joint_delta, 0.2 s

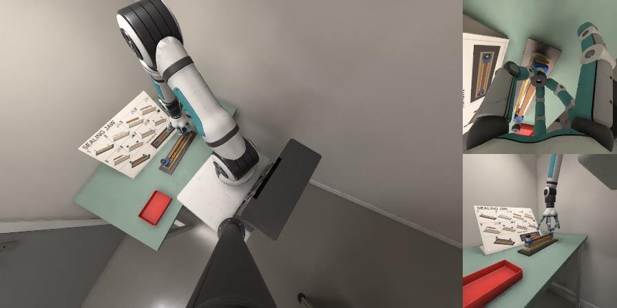R joints 11 41 118 0 20 -169, 494 -83 98, 0 0 -100, -92 39 0, 24, tips 0 -21 146, 89 -29 145, 11 15 145, -11 17 146, -89 -29 145. Torso joints 857. Base. Camera -25 141 927, 21 -29 -93, -81 -59 0

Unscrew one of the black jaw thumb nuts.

R499500500498501534501t500500500i500500500m499500500r499499500l500500500 B500500500
